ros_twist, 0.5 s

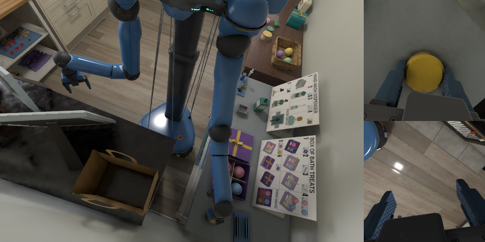R 250 -511 129, 3 -5 -100, 68 -73 6, 94. L 630 461 24, 19 12 -97, 52 -86 0, 56. Base. Camera 651 167 1003, -44 -4 -90, -33 94 12

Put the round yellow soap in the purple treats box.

right_twist: {linear: {x: 0.000, y: 0.000, z: 0.000}, angular: {x: 0.00, y: 0.00, z: 0.00}}
right_gripper: {position: 0.094}
left_twist: {linear: {x: -0.007, y: 0.000, z: 0.076}, angular: {x: -0.01, y: 0.01, z: 0.02}}
left_gripper: {position: 0.050}
cmd_vel: {linear: {x: 0.000, y: 0.000}, angular: {z: 0.000}}
